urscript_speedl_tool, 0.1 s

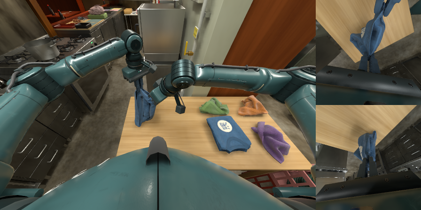R -12 337 325, -38 85 37, -70 0 -71, 6. L -90 337 405, 0 100 0, -70 0 -71, 7. Base. Head 0 49. Camera 1416, 0 75 66, 100 0 0

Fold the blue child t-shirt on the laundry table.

speedl(in_tool([-0.020, 0.064, 0.009, 0.34, 0.00, 0.54]), a=5) # right
rq_move(237) # right
speedl(in_tool([-0.023, -0.006, -0.003, 0.00, 0.01, 0.70]), a=5) # left
rq_move(245) # left
set_base([0.000, 0.000, 0.00])
set_head([0.00, 0.00])
